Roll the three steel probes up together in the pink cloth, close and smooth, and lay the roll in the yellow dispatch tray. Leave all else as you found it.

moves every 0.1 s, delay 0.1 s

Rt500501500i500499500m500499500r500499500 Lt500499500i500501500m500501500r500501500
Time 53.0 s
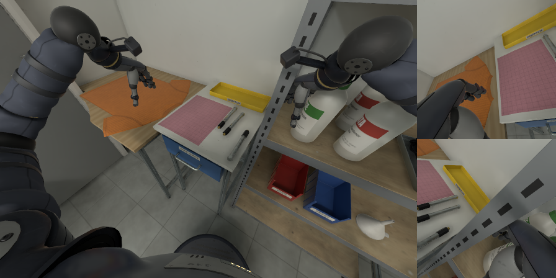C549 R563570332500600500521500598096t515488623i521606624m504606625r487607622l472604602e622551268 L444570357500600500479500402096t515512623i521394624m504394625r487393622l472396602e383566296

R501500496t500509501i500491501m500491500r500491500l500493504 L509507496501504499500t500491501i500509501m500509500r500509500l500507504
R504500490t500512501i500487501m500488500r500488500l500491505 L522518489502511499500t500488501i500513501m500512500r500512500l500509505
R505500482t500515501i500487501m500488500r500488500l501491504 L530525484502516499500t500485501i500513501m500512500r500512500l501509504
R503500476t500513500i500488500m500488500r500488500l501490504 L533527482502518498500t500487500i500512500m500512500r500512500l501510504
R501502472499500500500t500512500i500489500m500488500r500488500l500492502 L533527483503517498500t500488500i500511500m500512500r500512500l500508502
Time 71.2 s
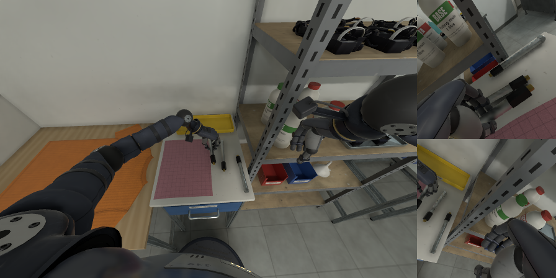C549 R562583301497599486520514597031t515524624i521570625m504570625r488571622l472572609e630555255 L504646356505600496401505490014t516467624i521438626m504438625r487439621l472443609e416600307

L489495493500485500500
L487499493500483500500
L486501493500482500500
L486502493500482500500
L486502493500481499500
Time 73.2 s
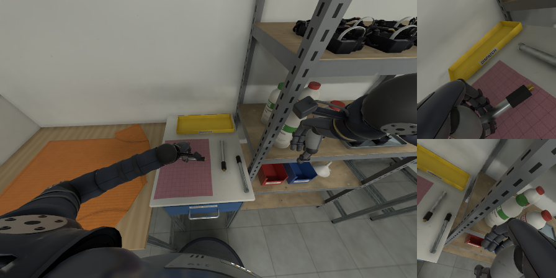C549 R562583301497599486520514597031t515524624i521570625m504570625r488571622l472572609e631555255 L473651342505600505491505401014t516467624i521438626m504438625r487439621l472443609e395610280

L497509497500495500500
L499503499500498500500
hold
hold
L501507500
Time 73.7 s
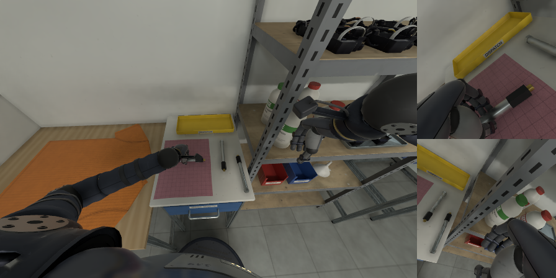C549 R562583301497599486520514597031t515524624i521570625m504570625r488571622l472572609e630555255 L472653341505600505496505400014t516467624i521438626m504438625r487439621l472443609e396612279

L501514500500499500500
L500515499500498500500
L500511499
L500506500
hold
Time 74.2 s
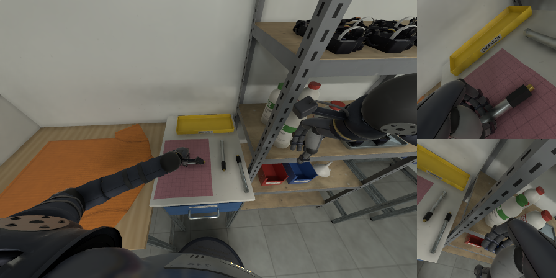C549 R562583301497599486520514597031t515524624i521570625m504570625r488571622l472572609e630555255 L473659341505600505498505400014t516467624i521438626m504438625r487439621l472443609e397614278

L500501500
hold
Lt501488496i500508497m500504498r500501500
Lt500496499i500503499m500501499
Lt500501500i500499500m500499500r500499500l500499500
Lt500502500i500498500m500497500r500497500l500497500
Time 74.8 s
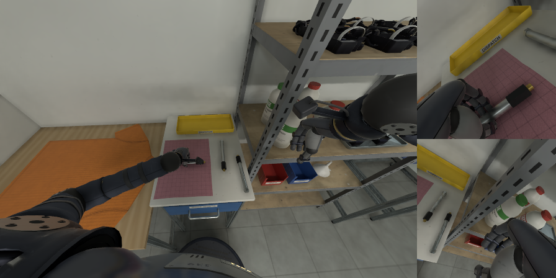C549 R562583301497599486520514597031t515524624i521570625m504570625r488571622l472572609e630555255 L473659341505600505498505400016t516468624i521437626m504438625r487439621l472442609e397614278

Lt500503500i500497500m500496500r500496500l500496500
Lt500504500i500496500m500495500r500495500l500495500
Lt499512500i500490500m500491500r500490500l500489501
Lt499513500i500492500l499486500
Lt499512500l501490500
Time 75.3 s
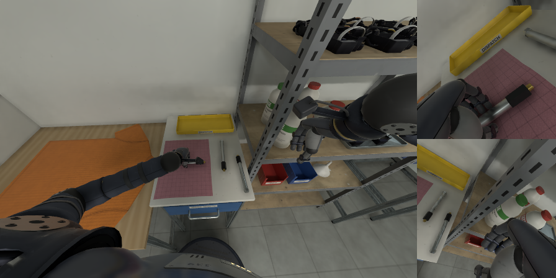C549 R562583301497599486520514597031t515524624i521570625m504570625r488571622l472572609e630555255 L473659341505600505498505400034t515477624i521427626m503428625r487428621l472430610e397614278

Lt499509500l501494499
hold
Ll500499500
Lt500502501
L500495500t500500501
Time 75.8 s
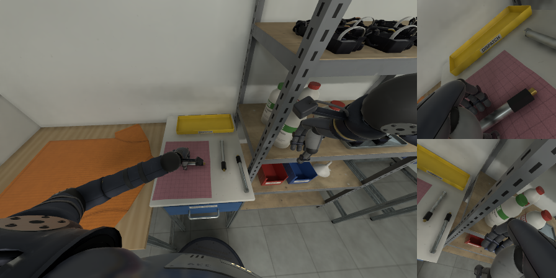C549 R562583301497599486520514597031t515524624i521570625m504570625r488571622l472572609e630555255 L473659341505600505498505400043t515484624i521426626m503427625r487427621l473424609e397614278

L500489500t500499501
L501481500500501500500t500497500
L503477500500503500500t500496500
L507481503501508499500
L512489504501513499500
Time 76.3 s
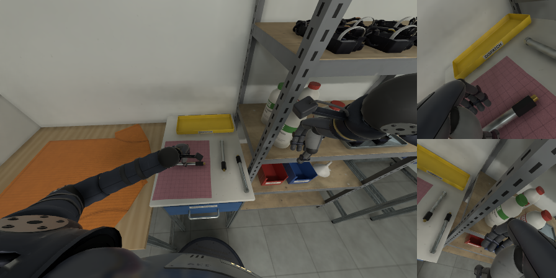C549 R562583301497599486520514597031t515524624i521570625m504570625r488571622l472572609e630555255 L474650342505600505492506400039t515481625i521426626m503427625r487427621l473424609e396611280

L515495505501516499500
L517498505501518499500e498491509
L518499505502519498500e498491509
L518499505502518498500
L517499505501518498500
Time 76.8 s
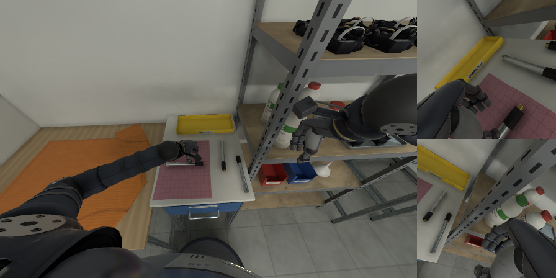C549 R562583301497599486520514597031t515524624i521570625m504570625r488571622l472572609e630555255 L484649344509599506460509409039t515480625i521426626m503427625r487427621l473424609e396608285

L517499505501519498500
L518499505501519498500
L518499505501518498500
L518498506502518498500
L517498505502519498500
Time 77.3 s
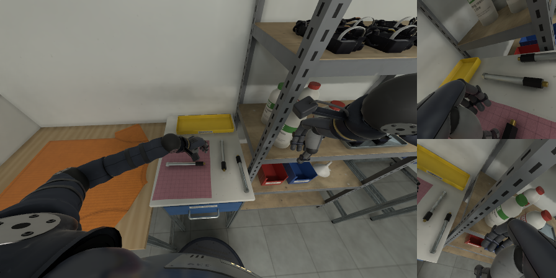C549 R562583301497599486520514597031t515524624i521570625m504570625r488571622l472572609e630555255 L494648347514599504431512428039t515480625i521426626m503427625r487427621l473424609e399604291

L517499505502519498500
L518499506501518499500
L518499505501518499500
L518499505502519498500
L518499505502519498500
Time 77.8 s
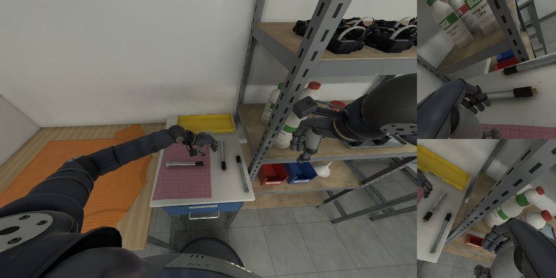C549 R562583301497599486520514597031t515524624i521570625m504570625r488571622l472572609e630555255 L504648350517599501411516457039t515480625i521426626m503427625r487426621l473424609e405601300

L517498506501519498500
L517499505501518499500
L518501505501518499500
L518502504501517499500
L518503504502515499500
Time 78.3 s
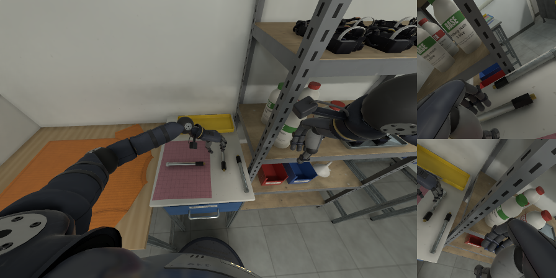C549 R562583301497599486520514597031t515524624i521570625m504570625r488571622l472572609e630555255 L513648353519598496402519490039t515480625i521426626m503427625r487426621l473424609e418601307

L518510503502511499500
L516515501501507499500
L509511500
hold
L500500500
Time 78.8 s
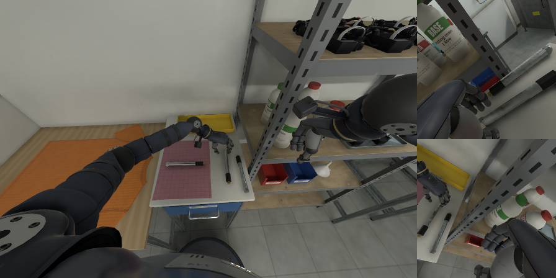C549 R562583301497599486520514597031t515524624i521570625m504570625r488571622l472572609e630555255 L520652353520598495402520501039t515480625i521426626m503427625r487426621l473424609e426603309

hold
L500500498
L503500488
L507500477
L508500472e490501496
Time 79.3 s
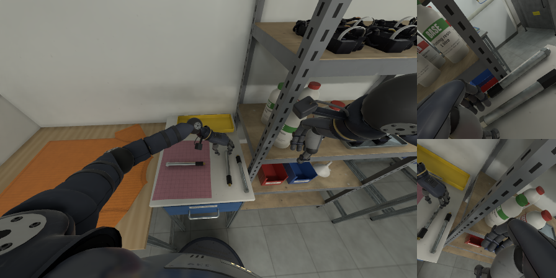C549 R562583301497599486520514597031t515524624i521570625m504570625r488571622l472572609e630555255 L521653348520598496402520501039t515480625i521426626m503427625r487426621l473424609e425604307

L508499472500499500500
L508499472
L508500473
L504501484
L501500495
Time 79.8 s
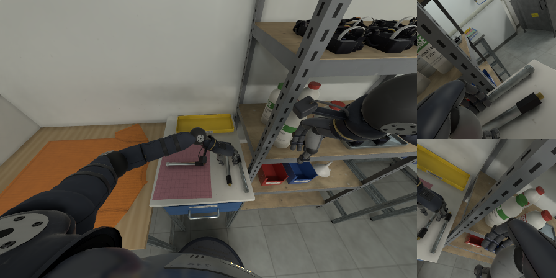C549 R562582301497599486520514597031t515524624i521570625m504570625r488571622l472572609e630555255 L525652335520598496402520500039t515480625i521426626m503427625r487426621l473424609e421605305

hold
hold
L500505500t500495500i500505500m501504500r500504500l500504500
L500511500t500494500i500506500m501505500
L500513500t500494500i500506500m500505500r500504500l500504500
L500513500500500501500t500495500i500506500m500505500r500504500l500505500
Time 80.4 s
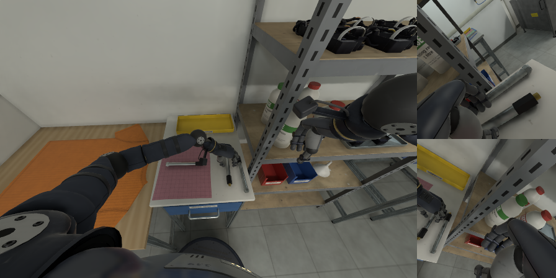C549 R562582301497599486520514597031t515524624i521570625m504570625r488571622l472572609e630555255 L525655335520598496402520500030t515476625i521431626m504431625r487430621l473427609e422607304

L502510500500500508500t500495500i500506500m500505500r500504500l500505500
L502506500500500514500t500495500i500506500m500505500r500504500l500505500
L502503500500500511500t500495500i500506500m500505500r500504500l500505500
L500502500t500495500m500505500r500504500l500505500
Lt500500499i500501499m500505500r500504500l500505500
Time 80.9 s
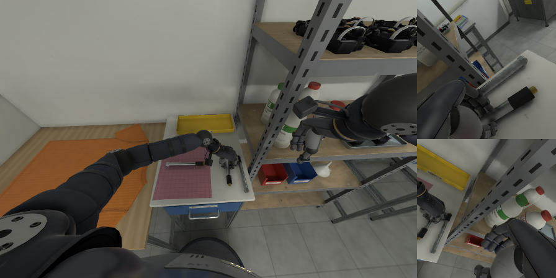C549 R562583301497599486520514597031t515524624i521570625m504570625r488571622l472572609e630555255 L525659335505600496400505500017t515470625i521439626m504438625r487436621l472435609e426604308

L499501500500500500500t500495499i500504499m500501500r500508500l500508500
L499501500t501488497i500508498m500502499r500508500l500506500
Lt502482495i499511497m500503498r501502500
Lt502480493i499511496r501503499
Lm500503498
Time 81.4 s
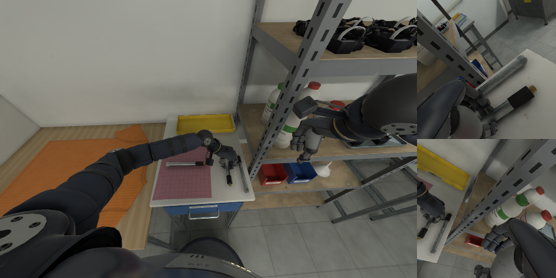C549 R562582301497599486520514597031t515524624i521570625m504570625r488571622l472572609e630555255 L525659335505600496400505500014t515469625i521440626m504440625r487441622l472444609e427604308

Lt501481494
L500499500
L498492500t500482494
L496484500
L492479501500497500500
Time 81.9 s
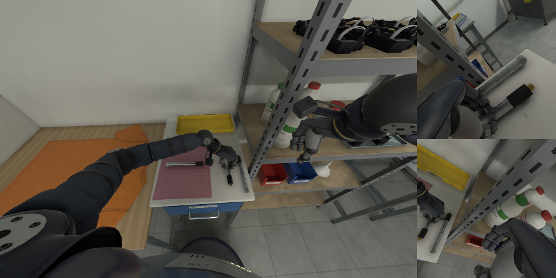C549 R562583301497599486520514597031t515524624i521570625m504570625r488571622l472572609e630555255 L524657335505600496400505500014t516468624i521440626m504440625r487441622l472444609e425603308

L488480502500494500500
L484486505500489500500
L481492506500485500500
L479497507500483500500e478496492
L479499507500482500500e479497491
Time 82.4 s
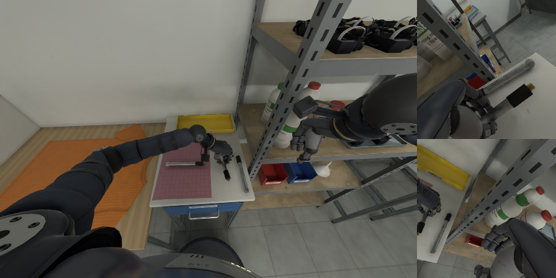C549 R562582301497599486520514597031t515524624i521570625m504570625r488571622l472572609e630554255 L516650337506600497402505482014t516468624i521440626m504440625r487441622l472444609e415600306

L479500507500482500500
L479500507500481500500
L478500507500481500500t499482494r500504498
L478499508500481500500
L478500508500481500500
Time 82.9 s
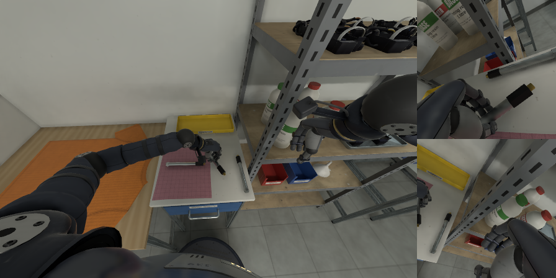C549 R562583301497599486520514597031t515524624i521570625m504570625r488571622l472572609e630555255 L505650342507600499414505449014t516468624i521440626m504440625r487442622l472444609e405601300

L478500507500481500500
L478500507500481500500
L479499507500481500500
L479500507500481501500
L479500507500482501500
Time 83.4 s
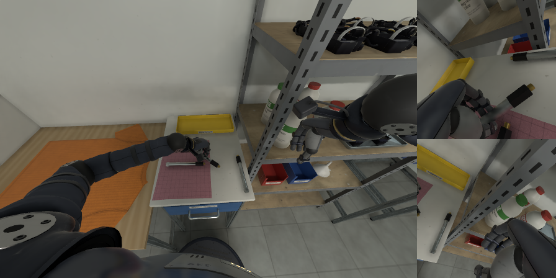C549 R562583301497599486520514597031t515524624i521570625m504570625r488571622l472572609e631555255 L493650346507600501438506421014t515468624i521440626m504440625r487442622l472444609e400603293

L479500508500482500500
L478500508500481500500
L478500507500481500500
L479499507500481500500
L479500507500482501500e498501497
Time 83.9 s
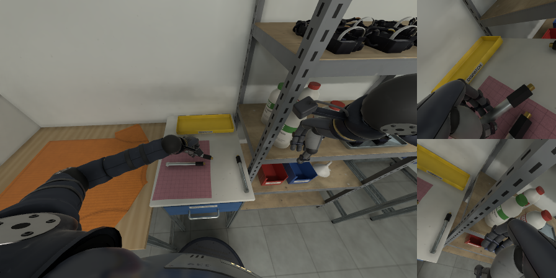C549 R562583301497599486520514597031t515524624i521570625m504570625r488571622l472572609e631555255 L481650350506600504470505405014t515468624i521440626m504440625r487442622l472444609e397605289

L480501507500483501500e499501498
L484507506500486500500e500503497
L489511504500490500500
L494507502500494500500t498483494
hold
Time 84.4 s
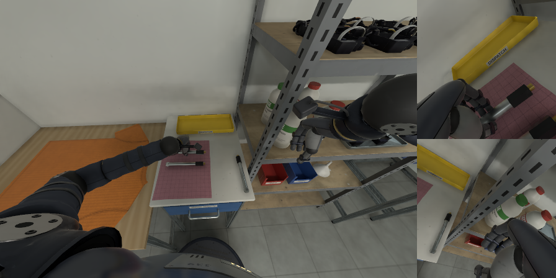C549 R562583301497599486520514597031t515524624i521570625m504570625r488571622l472572609e631555255 L472653353505600505495505400014t515468624i521440626m504440625r487442622l472444609e397607287

hold
hold
L500508497
L500515494500501500500
L500515495
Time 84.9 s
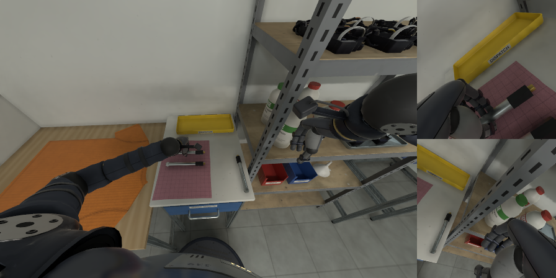C549 R562583301497599486520514597031t515524624i521570625m504570625r488571622l472572609e630555255 L472655353505600505496505400014t515469624i521440626m504440625r487441622l472444609e397608286

L500510498
L500506499
hold
Lt502481494r501502499
hold
L500501500
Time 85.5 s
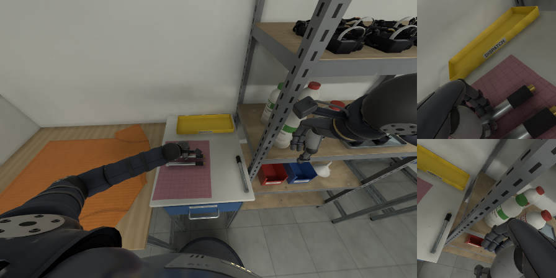C549 R562583301497599486520514597031t515524624i521570625m504570625r488571622l472572609e630555255 L472659352505600505496505400014t515469624i521440626m504440625r487441621l472444609e397609285

Lt501488497i500505498m500499500r500498500l500496500
Lt500501499i500495499m500492500r500492500l500492501
Lt499510500i500488500m500491500r500487500l499484500
Lt499513500i500488499m500489500r500490500l500486500
Lt500513501i500491500r500493500l501490499
Lt500510500i500497500
